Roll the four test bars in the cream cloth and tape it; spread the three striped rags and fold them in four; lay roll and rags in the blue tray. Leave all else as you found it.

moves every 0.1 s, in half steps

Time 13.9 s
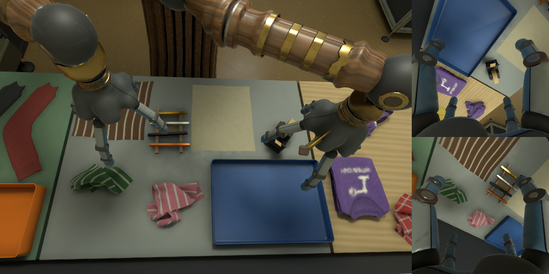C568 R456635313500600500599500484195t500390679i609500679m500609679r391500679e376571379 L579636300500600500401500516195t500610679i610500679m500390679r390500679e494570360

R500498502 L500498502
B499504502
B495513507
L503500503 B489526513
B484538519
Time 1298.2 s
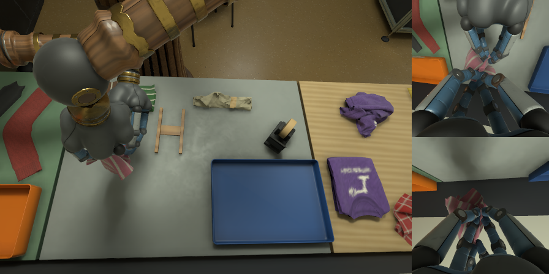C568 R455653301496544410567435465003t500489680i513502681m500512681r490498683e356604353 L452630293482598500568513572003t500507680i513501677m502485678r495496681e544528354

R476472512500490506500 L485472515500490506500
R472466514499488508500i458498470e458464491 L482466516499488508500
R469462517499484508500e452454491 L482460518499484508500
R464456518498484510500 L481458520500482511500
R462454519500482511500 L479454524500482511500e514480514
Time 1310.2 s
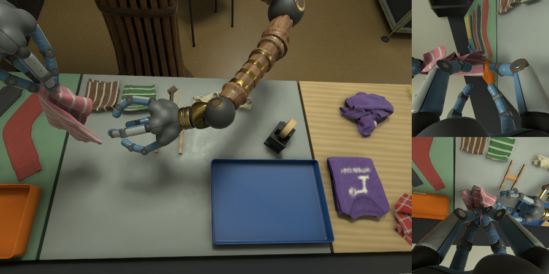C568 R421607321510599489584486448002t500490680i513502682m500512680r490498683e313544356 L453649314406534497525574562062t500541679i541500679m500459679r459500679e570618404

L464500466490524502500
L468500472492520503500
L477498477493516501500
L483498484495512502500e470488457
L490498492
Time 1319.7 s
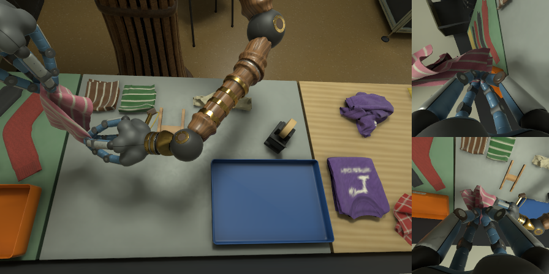C568 R421607321510599489584486448002t500490680i513502682m500512680r490498683e313544356 L433652306406532514535580549001t500509679i511500681m497488682r487496680e554618384

R498504506 L502494494499504491500
R497508507 L502492490499506487500
R497510507502502501500 L503492488500508485500
R496512509 L502488486499510482500
R496514509501502503500 L502488484500510480500
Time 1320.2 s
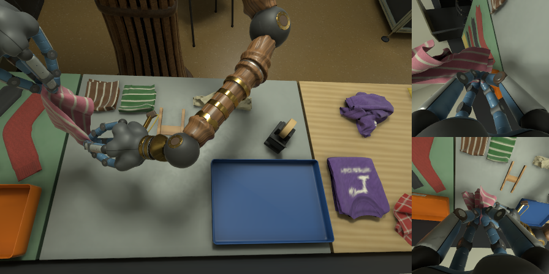C568 R420609322510599490584486447002t500490680i513502682m500512680r490498683e313545356 L434650302412543520547575546001t500509679i511500681m497488682r487496680e553609376

R494514508 L503490482500510478500
R494514508502502501500e500504500 L501490481499510476500e476438444
R494516508 L501490483499512476500e471436445
R494518508 L499490482498510478500e465442449
R494520508502502501500 L499492482498510478500
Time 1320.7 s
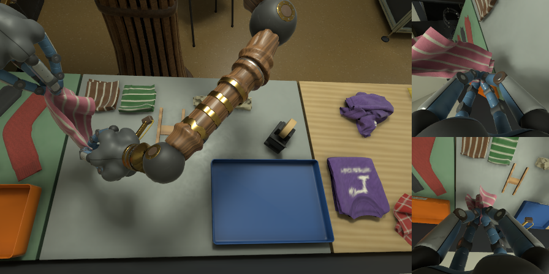C568 R419614324509599491583488446002t500490680i513502682m500512680r490498683e312546357 L435649297425560528566564540001t500509679i511500681m497488682r487496680e548593363

R494518508 L499492482498512480500
R496520509501502503500 L496494483492516482500
R495520507501504503500 L494496482487522484500
R495522507501506503500 L490496483485526483500
R495524507502506501500 L484496480485526485500
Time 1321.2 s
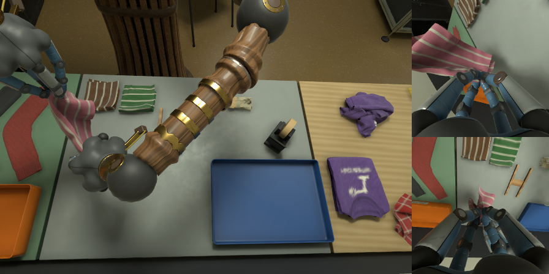C568 R418620325506599492582490443002t500490680i513502682m501512680r490498683e312549357 L435648292442574534581554523001t500509679i511500681m497488682r487496680e536582353

R494526508502504501500 L480494481483526484500
R494528508501504503500 L479496483483526484500e428462464
R495528507501504503500 L479496483485526485500e425460467
R495528507501504503500 L477494482485526485500
R493530506501506503500e503512499 L476494484485526485500
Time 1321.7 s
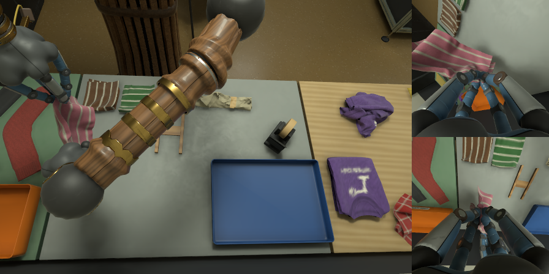C568 R416628327504600494579493440002t500490680i513502682m501512680r490498683e312554357 L430648286461585535590543494001t500509679i511500681m497488682r487496681e519572345

R493530506502506501500e502516501 L476496486485526485500
R494528504502504501500e500516500 L477496488485524485500
R494528504502504501500 L478498491484522487500
R495528502499504502500 L480500492485520489500
R495526502499504502500 L480498490484518491500
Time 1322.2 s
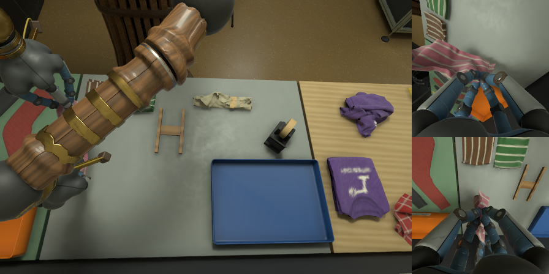C568 R414637327503600495577494436002t500490680i513502682m501512680r490498683e312557357 L424648281479593529590530469001t500509679i511500681m497488682r487496681e504566341

R494532504 L479506493485518494500
R493532501500504500500 L479508493485518494500
R490532502 L477512493483516493500
R490534502500504500500 L474514494483516493500e458494498
R492534503497504501500 L476516494485518494500e457496499
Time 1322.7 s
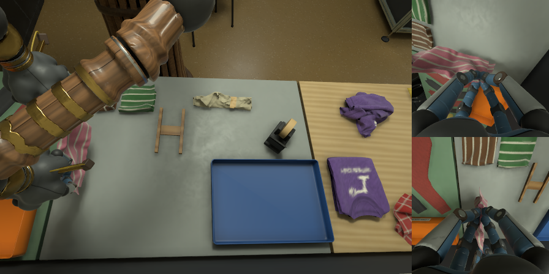C568 R411646327502600495574495433002t500490680i513502682m501512680r490498683e310563359 L417651278490598519585519451001t500509679i511500681m497488682r487496681e496564341

R490532502497504501500 L477516493484518496500
R492532503 L480520496484516496500
R493530501500504500500 L480518496485514494500
R493528501 L480518496487514495500
R493526501499502502500e499510502 L480516496489514495500
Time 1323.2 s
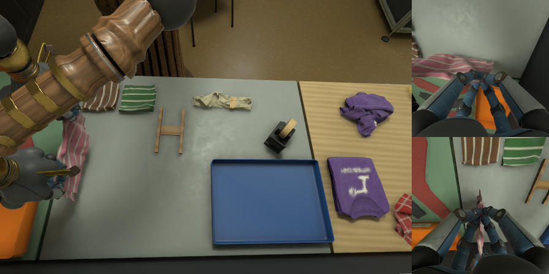C568 R408655327502600494572495431002t500490680i513502682m501512680r490498683e309568361 L411657276497600507577507437001t500508679i511500681m497488682r487496681e489564341

R494524504499502502500e502510501 L483516499489512495500
R495518502500502500500e498512504 L487514499490510498500
R495514502500502500500e498512504 L489510500492508499500
R497510503e502508501 L493506501494504498500
R499506502e503504499 L497502503496502498500
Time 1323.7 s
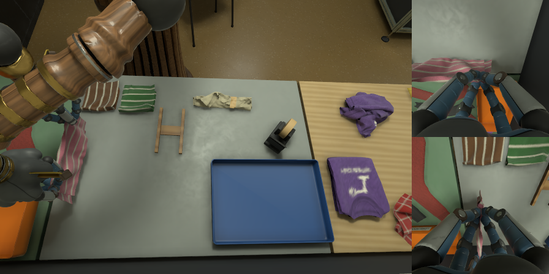C568 R406660327501600494571495430002t500490680i513502682m501512680r490498683e308570361 L407661275500600501571501430001t500508679i511500681m497488682r487496681e484565341

hold
hold
hold
hold
hold
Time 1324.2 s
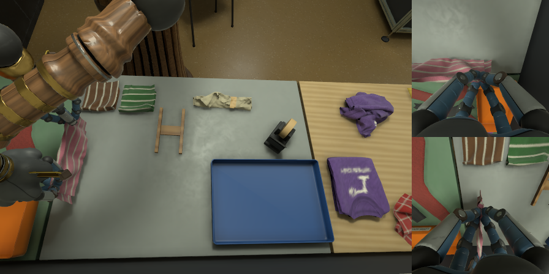C568 R406661327501600494571495430002t500490680i513502682m501512680r490498683e308570361 L407661274500600500571499430001t500508679i511500681m497488682r487496681e485565341

hold
R504498502 L503498503
R506498502 L506498502
hold
hold
hold
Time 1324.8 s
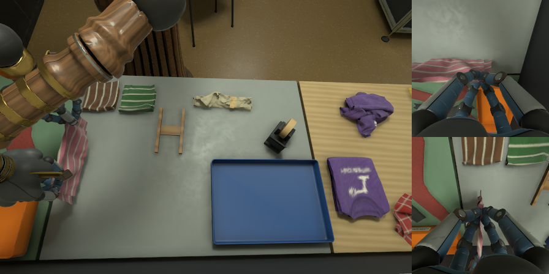C568 R407661327501600494571495430002t500490680i513502682m501512680r490498683e308570361 L408661274500600500571500430001t500508679i511500681m497488682r487496681e485565341

hold
hold
hold
hold
hold
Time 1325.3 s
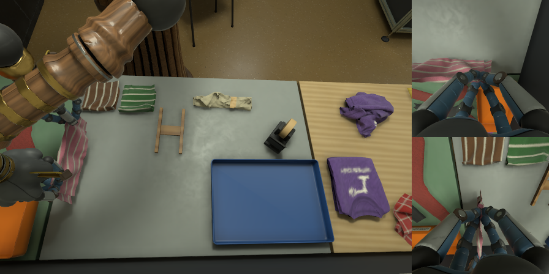C568 R407661327501600494571495430002t500490680i513502682m501512680r490498683e308570361 L407661274500600500571500430001t500508679i511500681m497488682r487496681e485565341

hold
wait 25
R506504500501500503500 L506504502500500504500
R511512500500500506500 L510512502500500506500
R518518499498500510500 L518518499501500509500
R518520499500500511500 L520520498500500511500
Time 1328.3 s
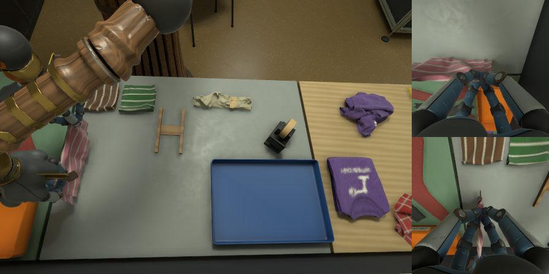C568 R408663326497600494571498430002t500490680i513502682m501512680r490498683e313571358 L409664274496600500571503429001t500508679i511500681m497488682r487496681e488567341

R518522499500500511500 L520520498500500511500
R520520500500500511500 L517518501500500511500
R520516500500502511500 L520516500498500510500e523514501
R522514498498502510500 L522514500498500510500
R524512499498500510500 L524512499500500511500
